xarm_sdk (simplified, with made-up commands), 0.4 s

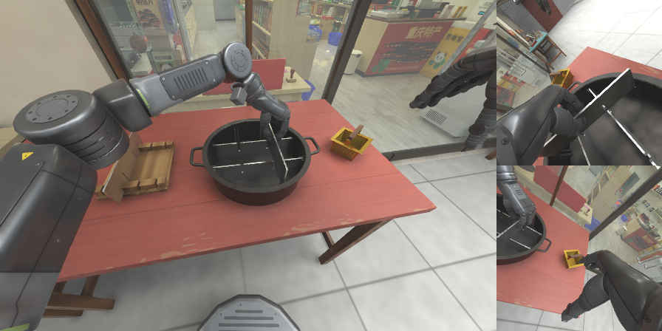R 431 -329 280, 0 0 -100, 100 0 0, 96, tips 15 -12 123, 21 106 124, 4 106 125, -13 107 122, -28 104 102. L 578 -72 123, 0 -3 -100, 2 100 -3, 0, tips 15 -39 124, 24 -54 125, 5 -51 124, -10 -43 56, -22 -42 51. Base. Camera 181 -1 435, 67 1 -74, 1 -100 0
right.set_servo_cartesian([431.0, -329.0, 280.3, -179.8, 0.0, 90.0])
right.set_gripper_position(850)
right.move_thumb(15.0, -12.0, 123.1)
right.move_index(21.1, 105.6, 124.2)
right.move_middle(4.0, 106.3, 125.3)
right.move_ring(-12.5, 106.7, 121.6)
right.move_little(-28.1, 104.4, 102.2)
left.set_servo_cartesian([577.7, -72.2, 123.1, -178.1, 0.1, 178.8])
left.set_gripper_position(0)
left.move_thumb(14.9, -38.6, 124.0)
left.move_index(23.9, -53.9, 125.0)
left.move_middle(4.8, -50.6, 124.4)
left.move_ring(-9.9, -43.1, 56.2)
left.move_little(-21.8, -41.7, 51.2)
base.move(0.0, 0.0, 0.0)

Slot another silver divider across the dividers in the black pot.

right.set_servo_cartesian([430.7, -328.8, 280.7, -179.9, 0.1, 90.0])
left.set_servo_cartesian([577.4, -71.8, 97.8, -178.1, 0.2, 178.8])
left.move_thumb(17.8, -70.6, 108.2)
left.move_index(21.1, -41.5, 119.7)
left.move_middle(4.1, -33.1, 113.0)
left.move_ring(-9.9, -43.1, 55.6)
left.move_little(-21.4, -41.7, 51.1)
base.move(0.0, -0.1, 0.0)
